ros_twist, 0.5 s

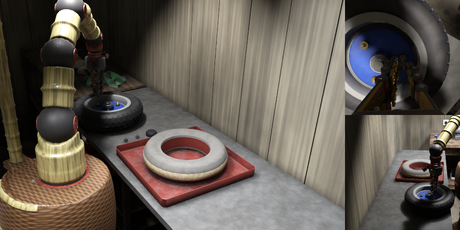R 558 420 157, 0 0 -100, -19 98 0, 16. Base. Camera -600 -960 849, 72 55 -42, 62 -78 3

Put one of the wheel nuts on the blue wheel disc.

twist: {linear: {x: 0.003, y: 0.003, z: -0.011}, angular: {x: 0.00, y: 0.00, z: 0.00}}
gripper: {position: 0.000}
cmd_vel: {linear: {x: 0.000, y: 0.000}, angular: {z: 0.000}}
